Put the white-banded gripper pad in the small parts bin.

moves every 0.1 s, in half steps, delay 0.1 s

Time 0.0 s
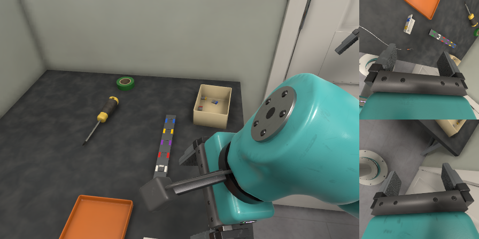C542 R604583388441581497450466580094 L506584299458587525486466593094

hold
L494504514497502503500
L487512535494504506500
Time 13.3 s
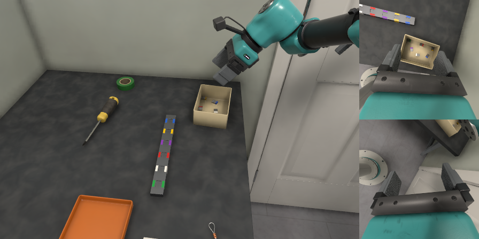C542 R604583388441581497450466580094 L526597405435576504507501600081

L509472489503504511500
L504488493
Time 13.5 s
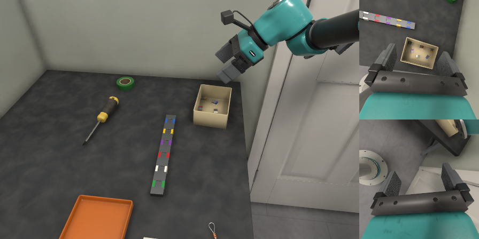C542 R604583388441581497450466580094 L527593404430572506508500600094

hold
hold
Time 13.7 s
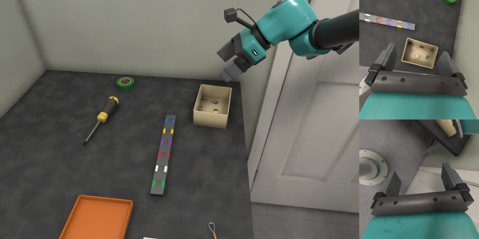C542 R604583388441581497450466580094 L527592403430571506509500600094

hold
hold
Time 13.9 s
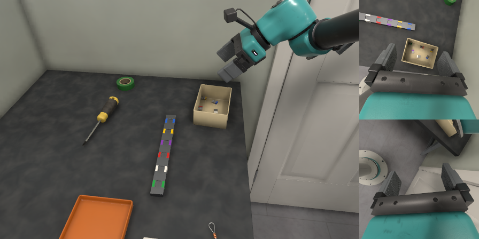C542 R604583388441581497450466580094 L527592403430571506509500600094

hold
hold
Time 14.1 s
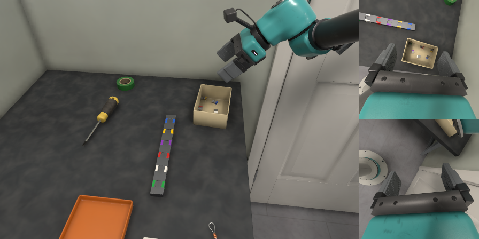C542 R604583388441581497450466580094 L527592403430571506509500600094

hold
hold
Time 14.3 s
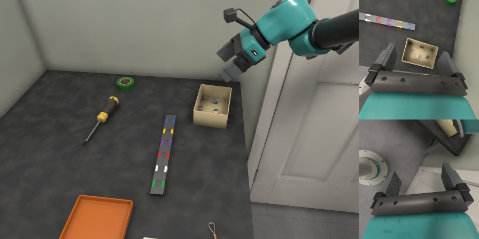C542 R604583388441581497450466580094 L527592403430571506509500600094

hold
hold
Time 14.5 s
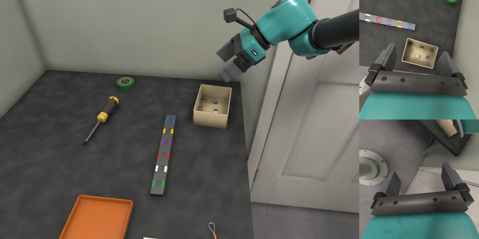C542 R604583388441581497450466580094 L527592403430571506509500600094

done
